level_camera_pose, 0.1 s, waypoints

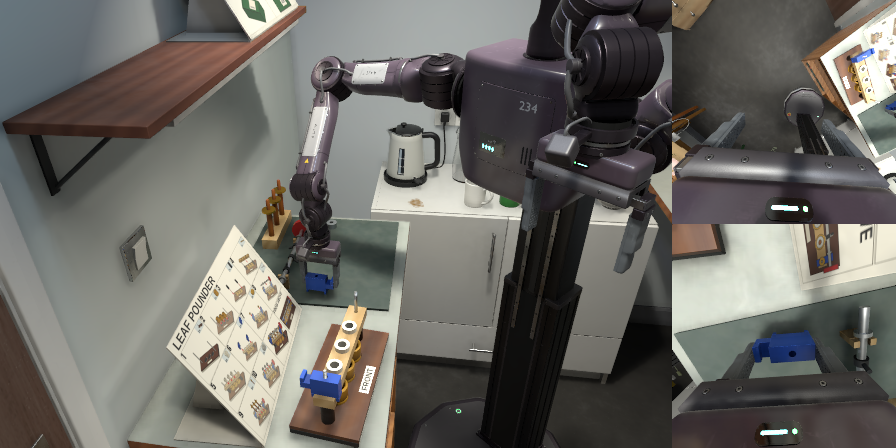R -76 874 1144, 1 100 0, -96 1 28, 78. L 273 355 529, 0 100 0, -62 0 78, 110. Base. Camera 930, -2 52 85, 100 4 0
R481719536501600500404501528078 L568589382500600500438500578110 B500500500

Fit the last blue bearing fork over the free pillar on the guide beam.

R482711533501600500409500542073
